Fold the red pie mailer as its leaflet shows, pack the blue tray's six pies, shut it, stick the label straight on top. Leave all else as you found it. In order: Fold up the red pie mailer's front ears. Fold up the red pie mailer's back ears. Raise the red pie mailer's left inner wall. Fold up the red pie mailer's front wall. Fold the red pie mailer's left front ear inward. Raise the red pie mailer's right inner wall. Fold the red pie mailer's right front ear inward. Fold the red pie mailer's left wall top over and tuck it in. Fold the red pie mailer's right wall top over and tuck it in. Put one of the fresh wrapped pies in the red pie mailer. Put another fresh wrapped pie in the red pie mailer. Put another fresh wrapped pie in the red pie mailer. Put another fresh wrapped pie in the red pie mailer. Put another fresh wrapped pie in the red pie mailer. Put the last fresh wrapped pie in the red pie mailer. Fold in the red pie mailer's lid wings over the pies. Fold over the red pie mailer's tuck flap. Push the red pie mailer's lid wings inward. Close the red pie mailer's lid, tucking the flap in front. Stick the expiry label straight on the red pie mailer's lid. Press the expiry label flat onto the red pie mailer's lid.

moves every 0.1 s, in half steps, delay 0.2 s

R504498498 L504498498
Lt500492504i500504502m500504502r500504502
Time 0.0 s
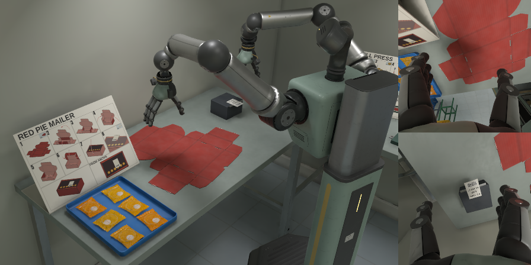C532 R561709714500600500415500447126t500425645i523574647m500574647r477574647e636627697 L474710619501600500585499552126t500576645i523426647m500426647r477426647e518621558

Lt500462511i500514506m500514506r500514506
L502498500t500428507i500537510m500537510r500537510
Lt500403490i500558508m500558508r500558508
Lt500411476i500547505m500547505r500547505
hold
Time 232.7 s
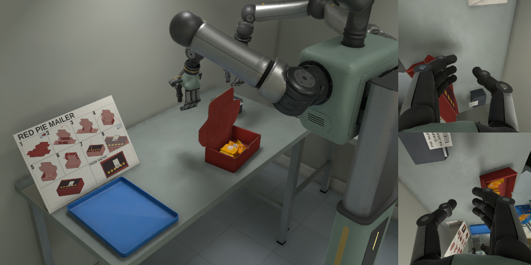C532 R544699686483597484570500428030t500475645i523523647m500523646r477523647e627612674 L495695621481597514441477577031t500525645i523477646m500477646r477478646e498596545

B467454547
B470459542
B474466534
B481475525
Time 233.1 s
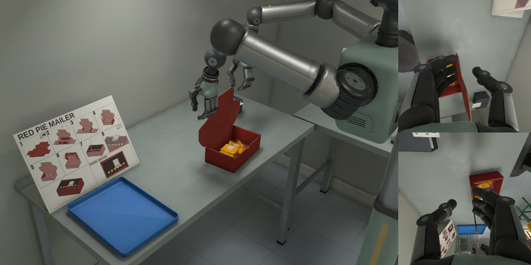C532 R550700676485597481580500439030t500475645i523523647m500523646r477523647e632612676 L511695605479597511430477567031t500525645i523477646m500477646r477478646e525596529

B489486515
hold
hold
hold
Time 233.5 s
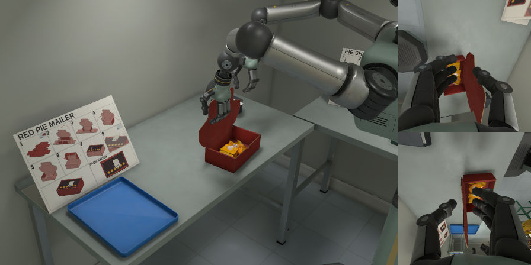C532 R554699672486597480583500445030t500475645i523523647m500523646r477523647e636612677 L519695599478597510426477563031t500525645i523477646m500477646r477478646e541596523

hold
hold
hold
hold
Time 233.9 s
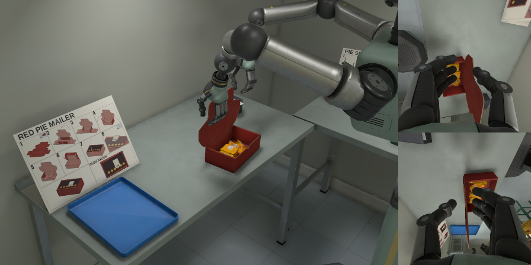C532 R552700672487597480583500445030t500475645i523523647m500523646r477523647e635612677 L517696598479597510426477563031t500525645i523477646m500477646r477478646e541596522

hold
hold
hold
L491506512503496488500
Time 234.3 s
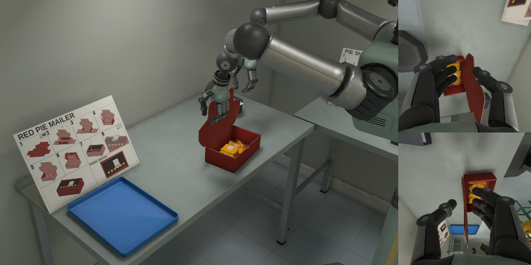C532 R553700672486597480583500445030t500475645i523523647m500523646r477523647e636612677 L518695599478597510426477563031t500525645i523477646m500477646r477478646e541596523

L481514525507492474500
L474518535512490465500
L472520534514488461500
L477522525514492467500
